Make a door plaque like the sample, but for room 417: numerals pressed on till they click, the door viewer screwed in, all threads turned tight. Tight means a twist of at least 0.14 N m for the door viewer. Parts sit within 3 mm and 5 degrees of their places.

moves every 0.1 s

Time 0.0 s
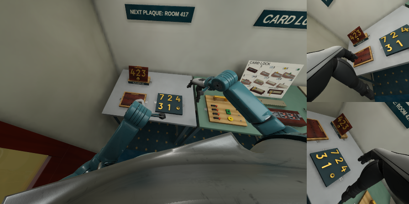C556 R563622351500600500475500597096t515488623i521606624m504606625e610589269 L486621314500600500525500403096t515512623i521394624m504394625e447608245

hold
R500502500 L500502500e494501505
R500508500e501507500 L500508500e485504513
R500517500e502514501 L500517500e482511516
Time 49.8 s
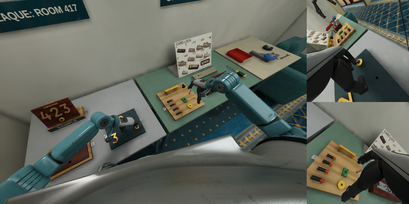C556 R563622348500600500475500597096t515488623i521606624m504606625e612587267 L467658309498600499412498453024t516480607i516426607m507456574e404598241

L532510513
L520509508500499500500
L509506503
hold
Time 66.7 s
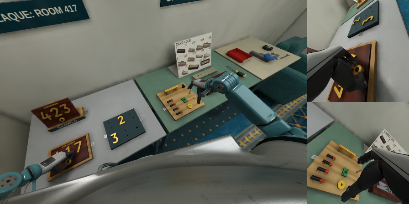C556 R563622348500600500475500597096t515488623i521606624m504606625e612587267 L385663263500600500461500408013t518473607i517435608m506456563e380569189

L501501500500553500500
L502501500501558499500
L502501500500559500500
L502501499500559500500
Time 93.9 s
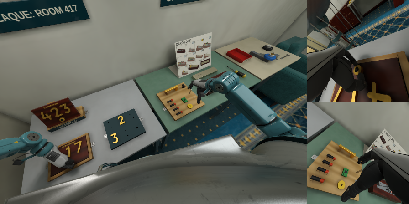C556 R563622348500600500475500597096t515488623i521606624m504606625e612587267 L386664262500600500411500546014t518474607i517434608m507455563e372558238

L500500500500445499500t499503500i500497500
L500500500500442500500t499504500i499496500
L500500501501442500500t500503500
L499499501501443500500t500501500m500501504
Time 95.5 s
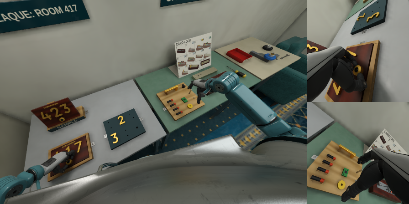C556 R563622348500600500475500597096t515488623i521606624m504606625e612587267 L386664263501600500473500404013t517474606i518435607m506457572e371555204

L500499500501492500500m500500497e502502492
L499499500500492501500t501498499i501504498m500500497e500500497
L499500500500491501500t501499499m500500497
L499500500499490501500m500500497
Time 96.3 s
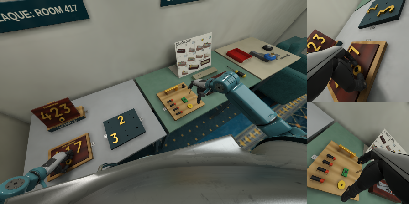C556 R563622348500600500475500597096t515488623i521606624m504606625e612587267 L386664263501600500495500400013t517474606i518435608m506456565e371555202

L500500500500503500500
L500500500500511500500
L501500501500518500500
L501500500500522500500e509514482
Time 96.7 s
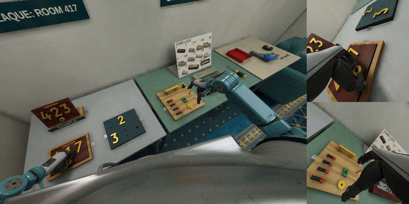C556 R563622348500600500475500597096t515488623i521606624m504606625e612587267 L386664263501600500482500402014t517474606i518435608m506456565e371556201

L500500499500522500500m500500501
L499500500500523500500t500498499i501503498m501500500
L499500501500535501500i501504498m500500499
L500500501501548500500t500497499m500500498
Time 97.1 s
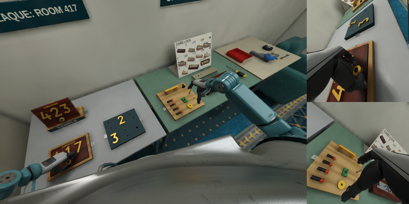C556 R563622348500600500475500597096t515488623i521606624m504606625e612587268 L386664262500600499454500411013t518474606i518435607m507456565e375563196

L501500501501555500500t499497499i501505498
L501500501500557500500t499497499i501506498m500499498
L501500501500558500500t499497498
L502500501500558500500
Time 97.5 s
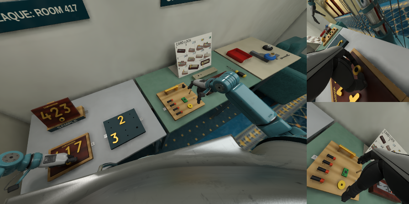C556 R563622348500600500475500597096t515488623i521606624m504606625e612587268 L386664262500600501402500479013t518473606i518435608m506455563e378574207

L502500501500558500500i501507497
L502500500499555500500t499497499i501505498
L501500501499536500500t499499499i500502499
L501500501500511500500t500501500i500499500
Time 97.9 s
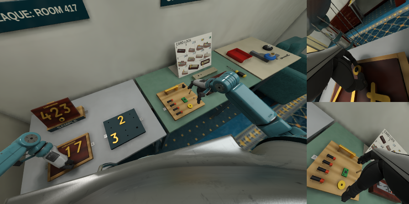C556 R563622348500600500475500597096t515488623i521606624m504606625e612587267 L386664262501600500412501548013t519473607i518435608m506455563e380580220

L501500501500481501500e496494491
L501500501500457501500t500502500i500498500
L500500501500445500500t499503500i500497500
L499500500500442500500t499504500i499497500
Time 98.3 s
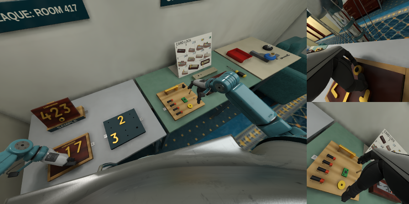C556 R563622348500600500475500597096t515488623i521606624m504606625e612587267 L387664262500600500400500503017t518476607i518433608m506455563e378576212

L498500500500442500500i500498500
L498499501500442500500t499500500i500498500m500501503e495475465
L499499501500442500500m500502507
L499499501501443500500t500498500i500503500m500501511
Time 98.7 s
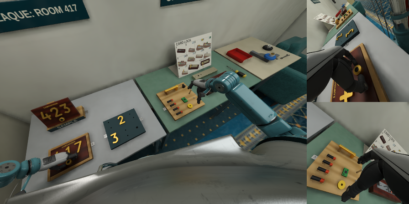C556 R563622348500600500475500597096t515488623i521606624m504606625e612587267 L386664263500600499430499429020t517478607i518430608m506456566e376567198

L499500500501455500500t500495500i500505500
L500500501501470500500t500495500i500505500
L501500501501479500500i500505500
L501499501501480500500t500501500i500501500
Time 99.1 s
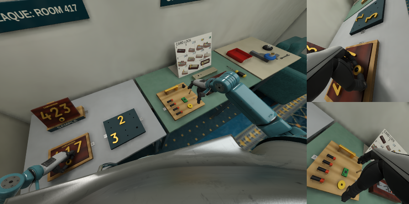C556 R563622348500600500475500597096t515488623i521606624m504606625e612587268 L386664263500600500473500404014t517474607i517435608m506456574e373559198

L500499501500480500500t500499499i500502499m500500499
L498500500499482500500t501495498i501504498m500500497
L499500498499489500500i501504498
Lt501495498i501505498m500500497
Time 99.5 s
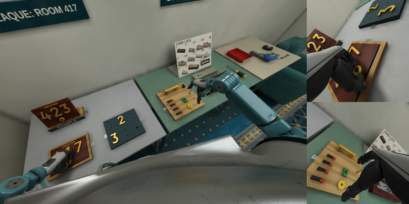C556 R563622348500600500475500597096t515488623i521606624m504606625e612587267 L386664263501600500496500400013t517474607i518436608m507456572e371555203

L500500499500499500500m500500497
Lt501494497i501508497m500500497
Lm500500497
L500500500500501500500t501490496i502511495m500500497
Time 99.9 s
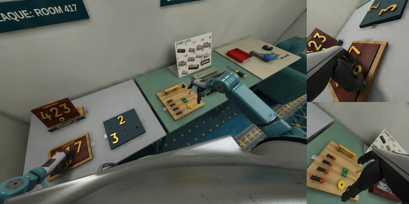C556 R563622348500600500475500597096t515488623i521606624m504606625e612587267 L386664262501600500497500400013t517473607i518435608m507456568e371555203

L500500500500502500500t501488495i503514494m500500497
L500500501500507500500i503514493m500500497
L501500501500513500500t500487494m500500497
L502501502500517500500i501514493m500499498
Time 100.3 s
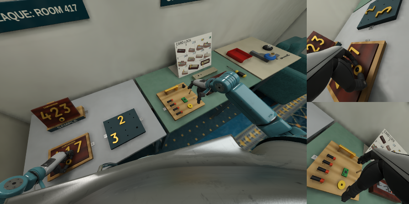C556 R563622348500600500475500597096t515488623i521606624m504606625e612587268 L386664263500600500488500401012t518473607i519436608m507456564e371555202

L501501501500517500500
L500501500500515500500e514521476
L499501500500513500500
L499501500500516500500
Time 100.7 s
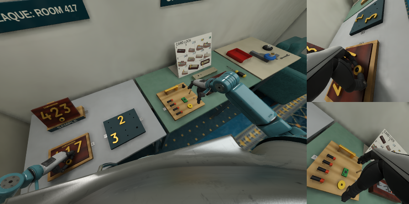C556 R563622348500600500475500597096t515488623i521606624m504606625e612587268 L386664263501600499466500406013t518473607i517436608m507455563e375561195

L500501500501520500500
L500501501501522500500
L500501501500522500500
L500500501500516500500
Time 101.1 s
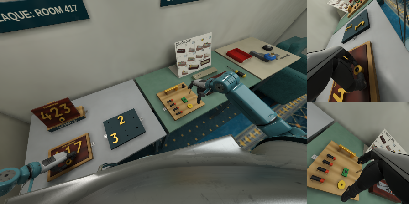C556 R563622348500600500475500597096t515488623i521606624m504606625e612587268 L386664263501600500440500420013t518473607i517436608m507455563e378568194

L500500501500508500500
hold
hold
L500501500500501500500
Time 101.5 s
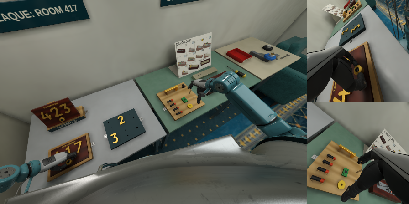C556 R563622348500600500475500597096t515488623i521606624m504606625e612587268 L386664263501600500435500424013t518473607i517436608m507455563e378569195

L500501500500504500500
L500500500500510500500
L500501501500516500500
L500501501500520500500
